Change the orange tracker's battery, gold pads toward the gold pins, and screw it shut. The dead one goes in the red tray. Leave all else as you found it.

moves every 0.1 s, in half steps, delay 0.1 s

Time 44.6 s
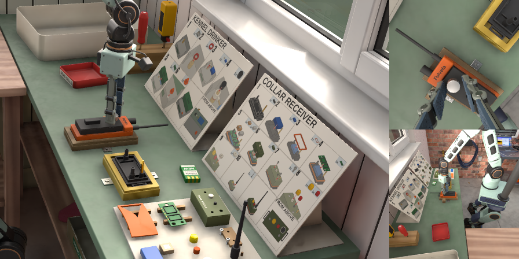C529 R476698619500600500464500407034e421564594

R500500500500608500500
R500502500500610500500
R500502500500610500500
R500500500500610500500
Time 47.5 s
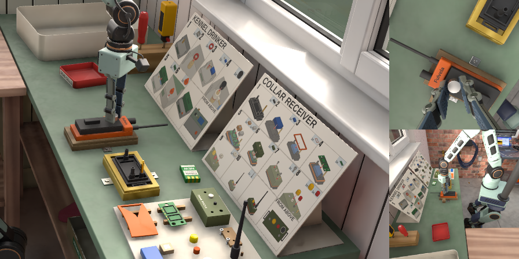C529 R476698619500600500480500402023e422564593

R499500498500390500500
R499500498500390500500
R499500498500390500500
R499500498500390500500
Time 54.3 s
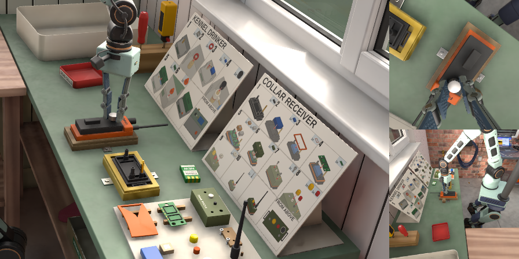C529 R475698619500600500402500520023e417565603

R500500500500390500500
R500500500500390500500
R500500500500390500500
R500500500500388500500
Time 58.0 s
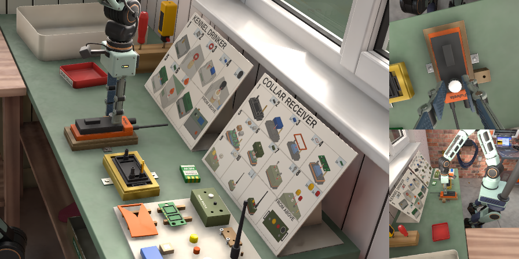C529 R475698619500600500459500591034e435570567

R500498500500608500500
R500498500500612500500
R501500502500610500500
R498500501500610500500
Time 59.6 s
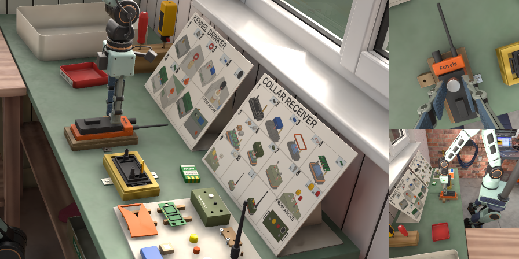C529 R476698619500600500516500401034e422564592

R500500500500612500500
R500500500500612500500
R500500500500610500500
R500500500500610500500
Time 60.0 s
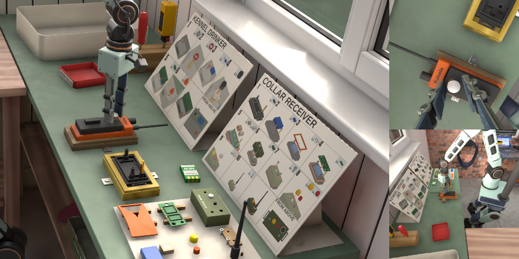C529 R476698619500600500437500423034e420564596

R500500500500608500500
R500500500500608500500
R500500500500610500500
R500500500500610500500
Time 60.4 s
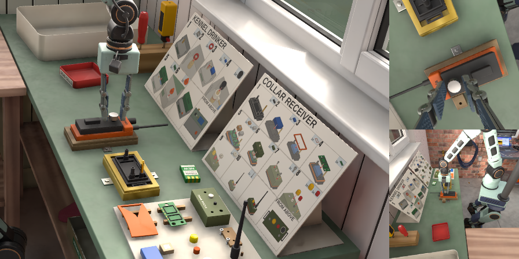C529 R476698619500600500401500484034e418564600

R500500500500610500500
R500500500500602500500
R500500500500564500500
R500500500500524500500
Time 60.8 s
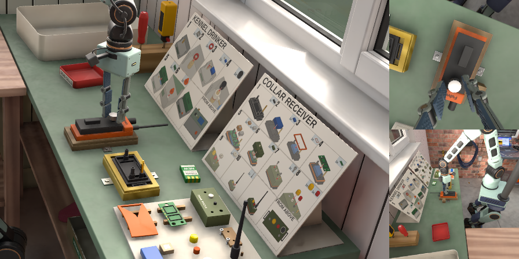C529 R476698619500600500419500559034e416565605

hold
hold
R498500501500498500481
hold
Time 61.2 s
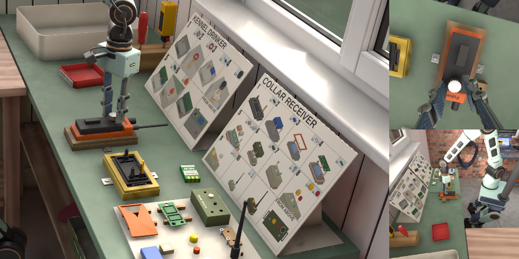C529 R476698619500600500420500560034e416565605

R500500500
hold
hold
hold
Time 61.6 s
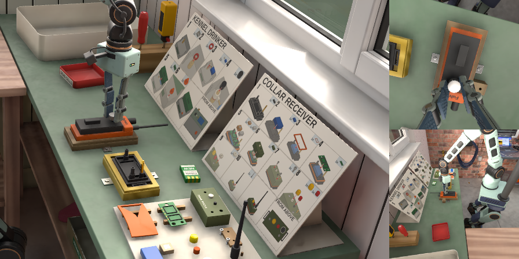C529 R475698619500600500420500560023e416565605

R500500500500492500490
R500500500500454500500
R500500500500412500500
R502500499500394500500
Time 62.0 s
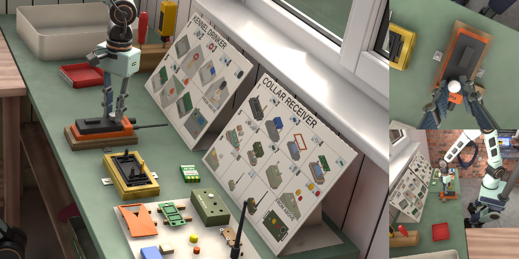C529 R475698619500600500408500539023e416565605

R502500499500390500500
R500500500500390500500
R500500500500388500500
R499500498500388500500
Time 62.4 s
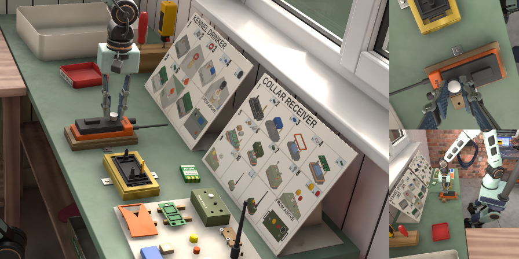C529 R475698619500600500409500459023e418564600

R499500498500390500500
R500500500500390500500
R500500500500390500500
R500500500500390500500
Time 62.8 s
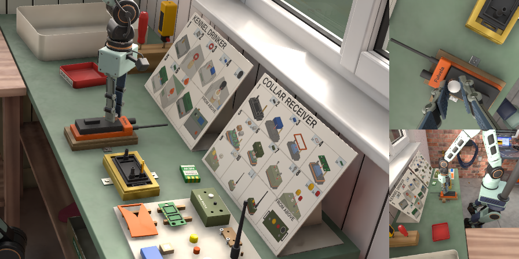C529 R475698619500600500469500405023e421564595

R500500500502390499500
R499500498502390499500
R499500498500388500500
R500500500500390500500
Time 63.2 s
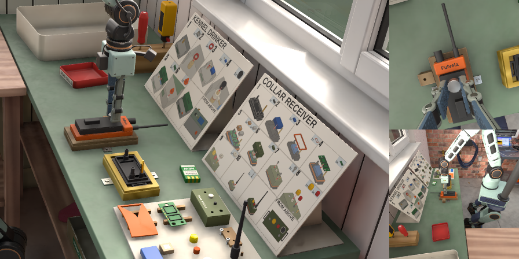C529 R475698619500600500559500419023e423564589

R502500499500390500500
R501500497500388500500
R502500499500388500500
R502498499500388500500
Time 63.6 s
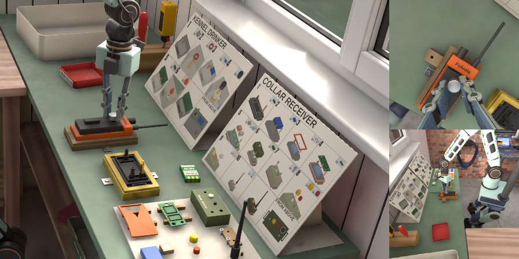C529 R475698619500600500599500490023e426565584

R502498499499390498500
R502498499499390498500e513506469
R502498499500390500500
R502498499500390500500
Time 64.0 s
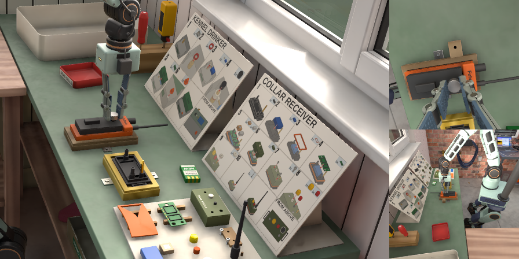C529 R475697619500600500581500558023e428566580

R502498499502388499500
R502500499502390499500
R500500500500390500500
R500500500499390498500
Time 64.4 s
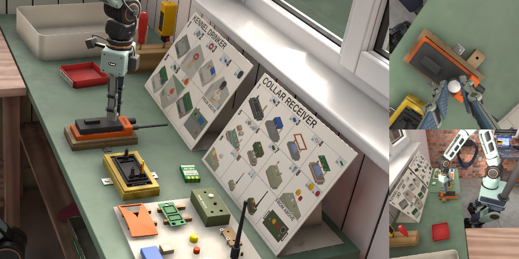C529 R475697619500600500511500599023e431568573

R500500500500398500500
R500500500500438500500
R500500500500478500500
hold
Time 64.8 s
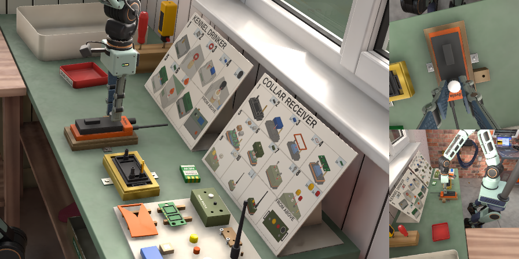C529 R475697619500600500453500588023e434570567

hold
R500488500
R500476500
R500470500
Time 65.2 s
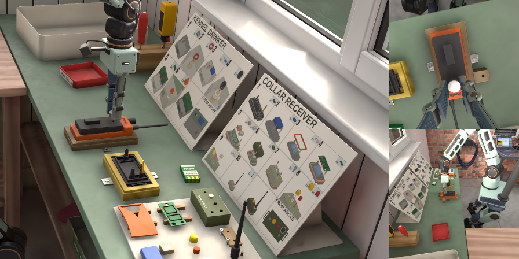C529 R475695619500600500453500588023e433569566

R500474500
R500484500
hold
hold
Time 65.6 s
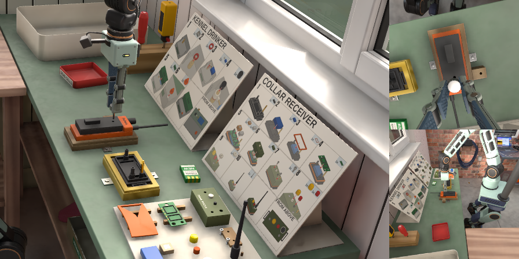C529 R475691619500600500453500588023e430568566

hold
R494500523
R488500549
R482502566
R481506568
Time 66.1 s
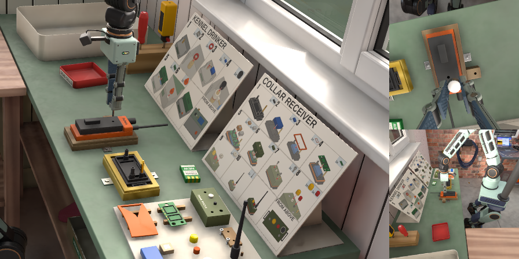C529 R474691624500600500453500588023e432568569

R486520551
R491534530
R497538514503500501500
R501532504
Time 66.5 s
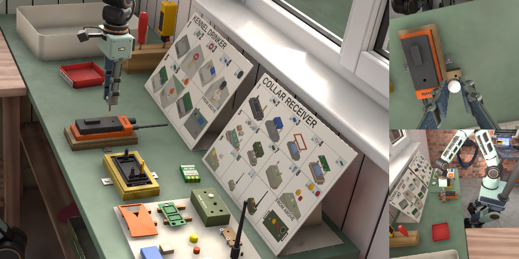C529 R471695635500600499453501588023e437572576

R500526500
R499520498
R500512500
R500504500
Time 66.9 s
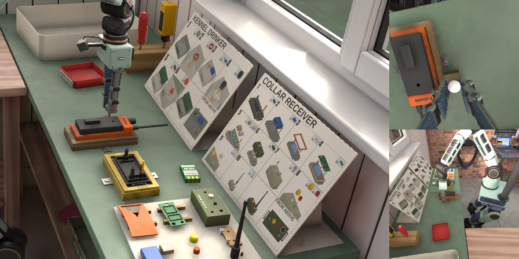C529 R471701636500600500453500588023e440574577

hold
hold
R500518500
R500532500
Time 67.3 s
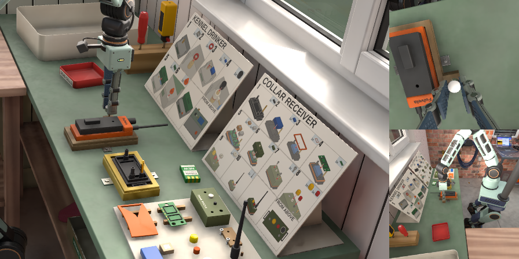C529 R471702636500600500453500588023e441574577

R500526500
hold
hold
R500504500500500500510
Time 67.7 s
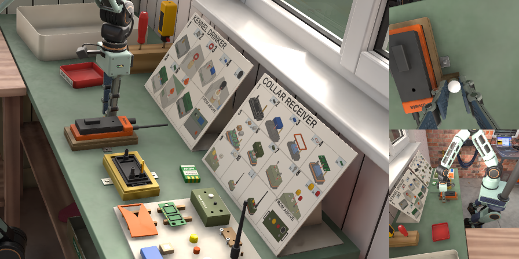C529 R471706636500600500453500588023e443576578

R500504500500500500509
hold
hold
R500486500
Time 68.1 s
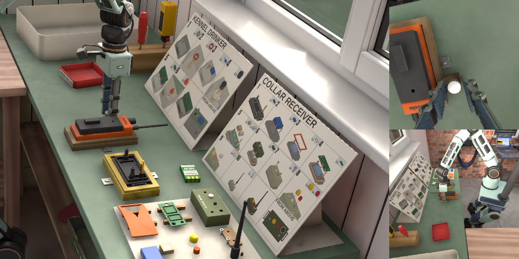C529 R471706636500600500453500588032e443576578

R500464500
R499456498500506500500
R500464500500518500500
R501476497498540501500
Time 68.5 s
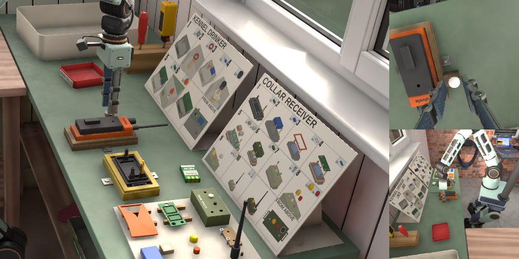C529 R471699636500600500456500590032e440574577

R498478497498566501500
R496480493500584500500
R495482489500592500500
R494486485501596502500
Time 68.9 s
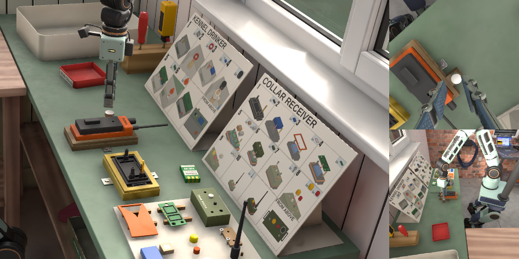C529 R471695635500600500507500600032e433569579

R494490480500596500500
R491494477500598500508
R489498473500598500500
R490500471498596501500
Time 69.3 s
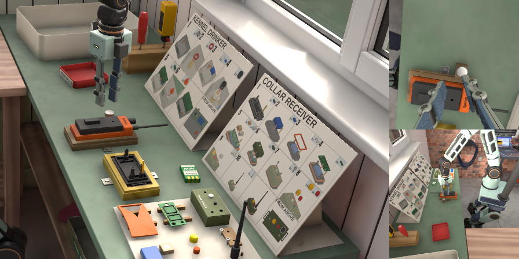C529 R469693629501600500579499562040e424564582

R488500472499596503500
R488500472500598500500
R489500469500596500500
R488500472500594500500
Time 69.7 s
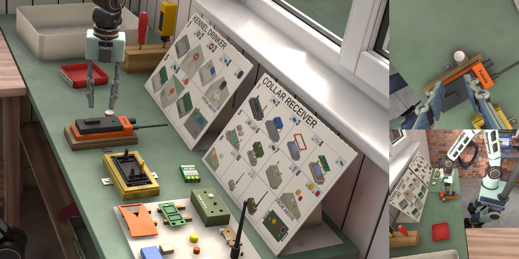C529 R466693624500600500600500502040e419562583

R490500471498596501500
R488500472498596501500
R488500472500596500500
R489500473500586500500
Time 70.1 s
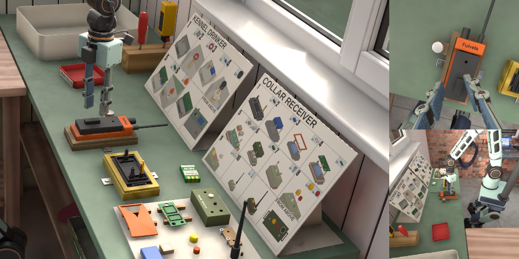C529 R463693617500600500570500428040e412559584

R493500478500568500500
R495500486499544503500
hold
R500500500500504500500
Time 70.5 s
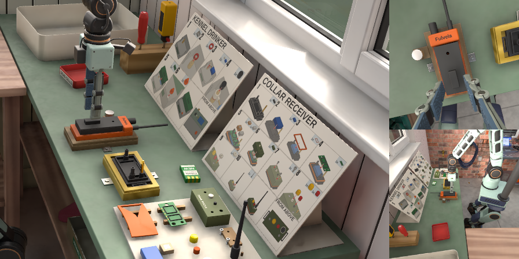C529 R462693613500600500541500409040e410558584

hold
hold
R503516501
R503530501500500500500
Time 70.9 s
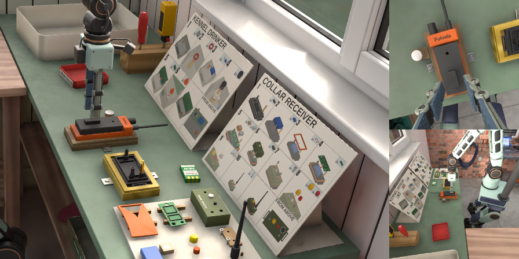C529 R462693614500600500540500409040e410558584

R503532501
R500524500
R500514500
hold
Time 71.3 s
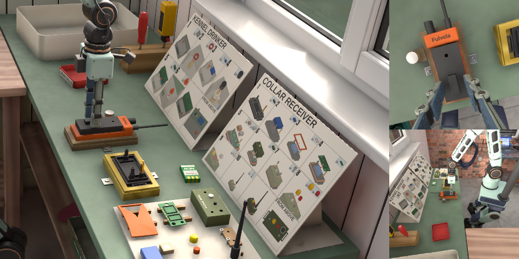C529 R463699614500600500540500409040e415560586

hold
R500500500500502500469
hold
R500500500500500500500
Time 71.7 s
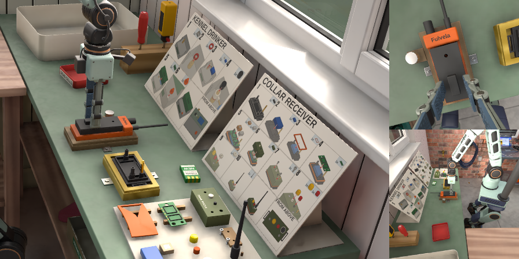C529 R463699614500600500540500408033e416561586

hold
hold
hold
hold
